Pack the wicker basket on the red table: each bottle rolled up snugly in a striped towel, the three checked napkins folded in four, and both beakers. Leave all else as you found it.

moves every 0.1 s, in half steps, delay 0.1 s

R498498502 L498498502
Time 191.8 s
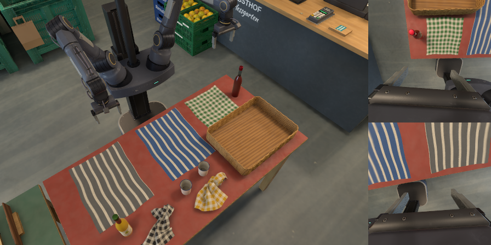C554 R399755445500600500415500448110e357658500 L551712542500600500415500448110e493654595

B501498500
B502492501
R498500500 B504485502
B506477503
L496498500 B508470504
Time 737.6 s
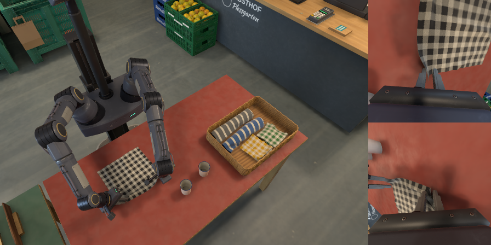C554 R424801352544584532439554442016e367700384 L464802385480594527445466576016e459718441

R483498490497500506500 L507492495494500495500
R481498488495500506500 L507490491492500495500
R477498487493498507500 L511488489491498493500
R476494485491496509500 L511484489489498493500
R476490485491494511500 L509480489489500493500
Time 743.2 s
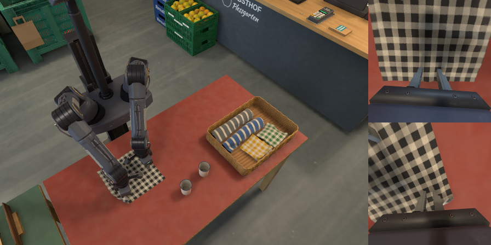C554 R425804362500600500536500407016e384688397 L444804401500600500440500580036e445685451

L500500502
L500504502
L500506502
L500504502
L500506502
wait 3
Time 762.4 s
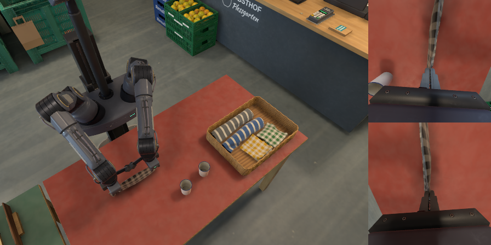C554 R417774356495600507558508419002e371676401 L456775385496600507441492580002e451684454

R512468485483500488500 L512468485483500488500
R512476485485500488500 L512476485485500488500
R510484487487500490500 L510484487489500491500
R507488491491500495500 L507490493491500495500
L504494496494500497500
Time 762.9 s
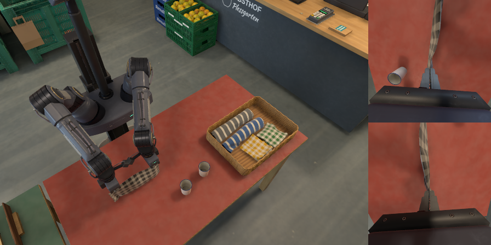C554 R420768352505600493558491419002e368672405 L459768381505600494441508580002e448679457

R502498502 L502496502
hold
hold
hold
hold
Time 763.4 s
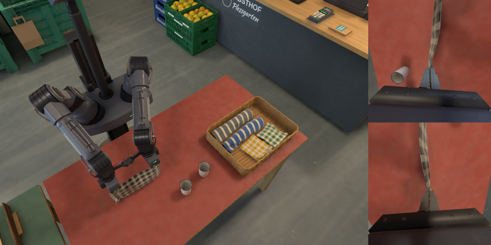C554 R421768352505600492558491419002e368672405 L459768380506599492441510580002e448679457

hold
hold
hold
hold
hold
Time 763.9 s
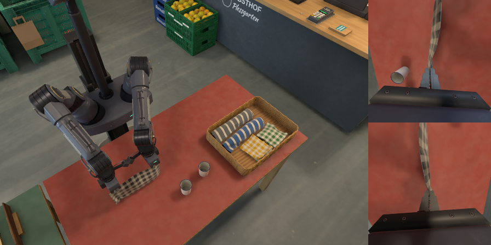C554 R421768352505600492558491419002e368672405 L459768380506599492441510580002e448679457

hold
hold
hold
hold
hold
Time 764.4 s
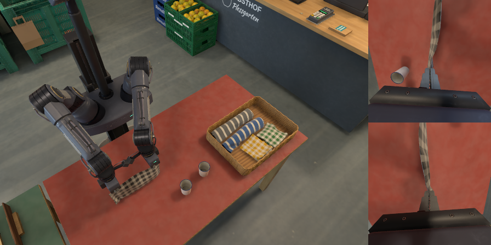C554 R421768352505600492558491419002e368672405 L459768380506599492441510580002e448679457

R500502502498500498500 L500502502
R502506502 L502508500498500498500
R500512502496500498500 L502514502496500498500
R500518504494498495500 L498518504494500497500
R495524508492498495500 L495522508492500497500
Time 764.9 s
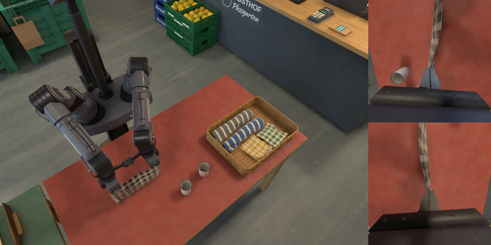C554 R421770352507599490558488420002e367672404 L459770380507599490441512580002e448679457

R493526509492500495500 L493524509492500495500e486496500
R492524515492500495500 L492524513494500495500e482494500
R490524517494500495500 L490526519494500495500
R488524519494500495500 L490524521494500495500
R488524519494500495500 L488524519494500495500
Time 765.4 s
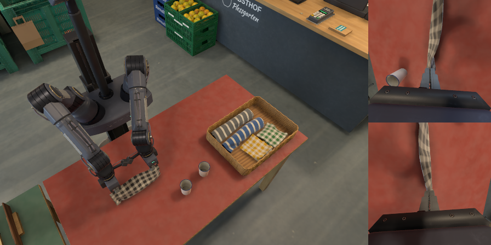C554 R419778355512598485558481421002e366670405 L457778383511598485442519579002e444677458

R488522521494500495500 L488524519494500497500
R488524521496500498500 L488524521494500497500
R488524521496500498500 L488524521496500498500
R486524521 L486524521498500498500
R486522521496500498500 L488522521498500498500
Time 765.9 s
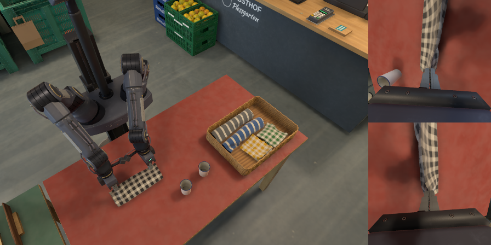C554 R415785360515597481557475422002e366670406 L454785388514597481442524578002e440676458

R488524521 L486524521496500498500
R488522521496500500500 L486524521
R486522521 L486522521498500498500
R485522523498500498500 L485522523496500498500
R485520523498500498500 L485520523
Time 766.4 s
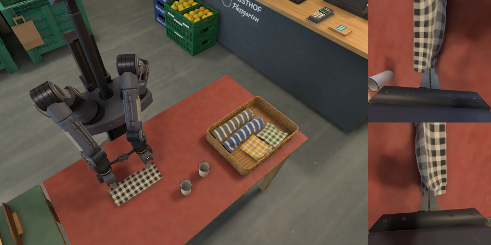C554 R411792365516596478557473422002e369670407 L450792393516596478443527578002e435676457

R485520524 L485520524
R485520524498500500500 L485520524498500500500
R483520524 L485520524
R483520524498500500500 L483520524498500498500
R483516524 L483518524
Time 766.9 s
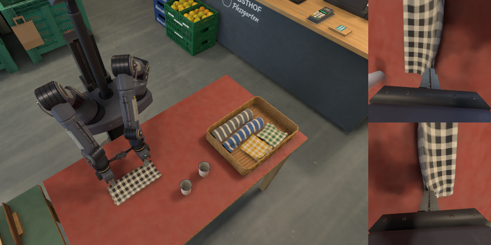C554 R407798371517596477557471423002e374670408 L445798399517596477443529577002e429677456

R483514526 L483514524
R485512524 L485512524
R488510521 L488510521
R490508515 L490508515
R493504509 L493504511
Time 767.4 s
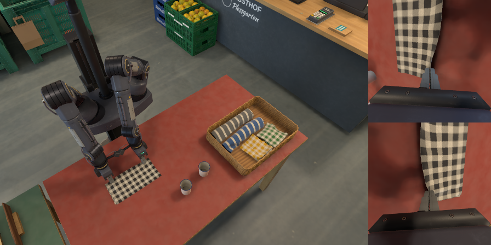C554 R403801376517596476557471423002e378671410 L441801405517596476443529577002e424677456

R497500506
hold
hold
hold
R500500502500500498514 L500500502500500500514
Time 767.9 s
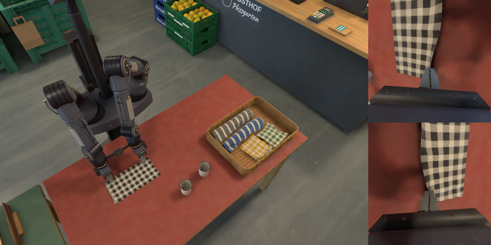C554 R402802377517596477557471423002e378671410 L441802406517596476443529577002e424677456

hold
R500498502
hold
hold
hold
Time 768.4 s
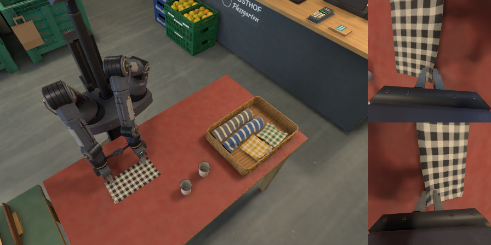C554 R402802377518596477557471423016e377671409 L441802406517596477443529577016e424677456

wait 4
R502500502
hold
hold
hold
R497496506500500502500 L500496504
R495496508502500504500 L497496508502500502500
R492494513506500505500 L493494511506500505500
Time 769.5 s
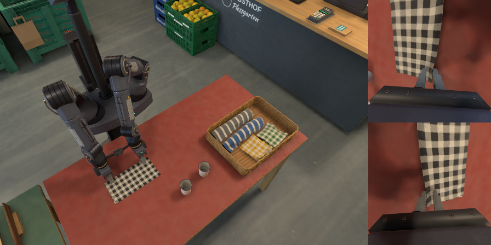C554 R402802378517596477557472423016e378671410 L440802406517596477443528577016e424677457

R490490515508502505500 L490490515507500507500
R488482517509504507500 L490484517511498509500
R490476517513504510500 L490478519513496510500
R490468515515506510500 L490468515513494510500
R491462511513508510500 L493464511511492511500
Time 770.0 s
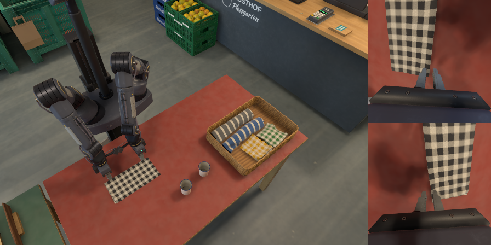C554 R399797381509599487556484418016e368667410 L438797410510599487439516578016e433673460

R489460505511512507500 L495466506511486511500
R488460499511516505500 L494468497509482509500
R483462492510520503500 L495472489507476507500
R479462486506522503500 L496478485506472505500
R478462483504524502500 L496482481504468504500
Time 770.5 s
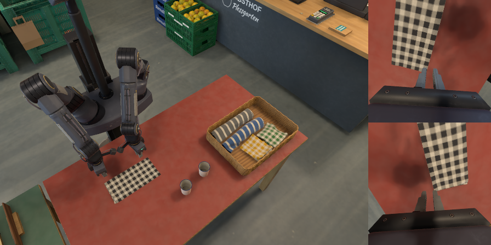C554 R395787380503600495544494410016e361664412 L436789408503600496426505567016e437671462

R478464481504526502500 L496482477502466504500
R478462479504526502500 L499482476502466502500
R478464481504526502500 L498484478502468502500
R478468481504526502500 L496486479502466504500
R482470482502526500500 L494490479502466502500e481512488
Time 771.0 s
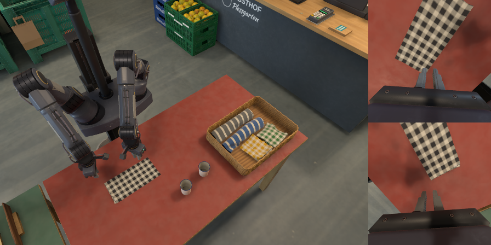C554 R389777374500600499519499402016e354661416 L435784401501600499407501538016e434673460

R484472484502526500500 L495496477502466502500e477516485
R483474486500526500500 L493498477500466502500e481516486
R487478487500526500500 L494502479500466500500
R489480487500526502500 L494504481500468500500
R487480487500528502500 L494506479498466500500
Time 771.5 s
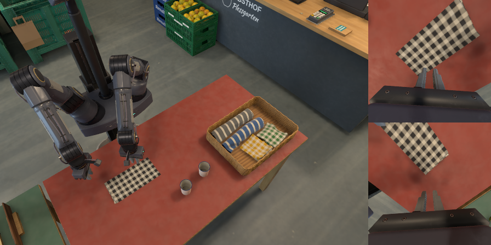C554 R384770369500600500493500400016e351660418 L434785395500600500400500506016e429677456

R487478488500526500500 L495504477498466500500
R487478488500526500500 L492504479500466500500
R487480488500526500500 L492506479500466500500
R489480489500526500500 L494506479500466500500
R489480489500526500500 L494504479500466500500
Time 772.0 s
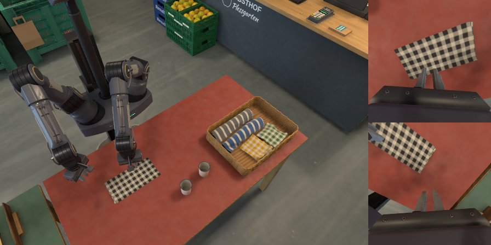C554 R381765365500600500468500405016e350659420 L432787388500600500404500473016e424683452

R489480487498526500500 L494504479498468500500
R487480488500526500500 L494504479498468500500
R489482491500522500500 L494504481500470500500
R493484491500518500500e508498503 L496502485500476502500
R494488495500514500500 L497502492500482500500
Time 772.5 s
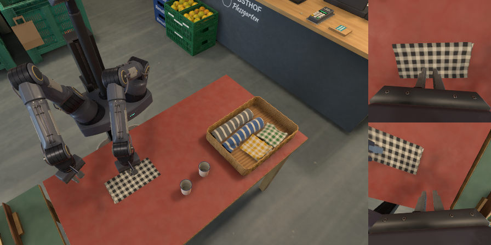C554 R378760362500600500448500415016e350658421 L430788382500600500415500447016e421688448

R496492498498510500500 L499500494498488500500
hold
hold
hold
L500504502500500500540
L500508502500500500540
